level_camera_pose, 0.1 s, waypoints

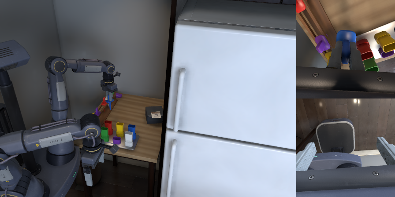R -182 783 685, 0 100 0, -21 0 -98, 110. L -223 899 1388, 0 100 1, 74 1 -68, 11. Base. Camera 1114, 2 54 84, 100 -3 0
R454696421500600500479500402110 L444725597500600501574501432011 B500500500

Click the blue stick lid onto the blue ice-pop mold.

L453724588500600501554501416007
